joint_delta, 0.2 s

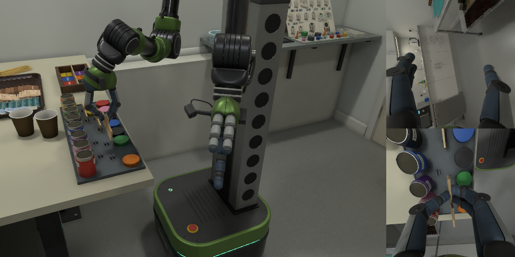R joints -50 17 96 -29 -86 -135, 457 145 859, 0 0 -100, -100 -1 0, 0, tips 0 -8 144, 12 7 146, -12 7 146. L joints 58 -9 134 0 -102 0, 323 600 952, 48 75 -46, -25 -38 -89, 126, tips 0 75 145, 12 -74 147, -12 -74 147. Torso joints 588. Base. Camera 573 1020 1306, -36 -79 -50, -91 41 3

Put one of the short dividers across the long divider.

R522490562493440491500t500531479i500475485m500475485 L500500501500500500500 B500500500
